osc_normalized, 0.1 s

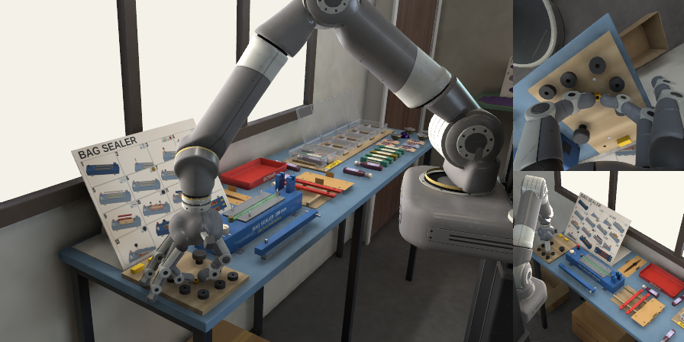R 574 197 10, 2 2 -100, 80 60 3, 6, tips 0 -17 158, 30 99 175, 0 12 160, -30 105 172. Base. Camera 196 1032 595, 27 -90 -34, -96 -29 3

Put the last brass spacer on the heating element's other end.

[0.005, -0.003, 0.043, 0.000, 0.000, 0.000, 1.00, 0.000, 0.000, 0.000, 0.000, 0.000, 0.000, 0.000, 0.000, 0.000, 0.000, 0.010, -0.008, 0.000, 0.000, 0.000]
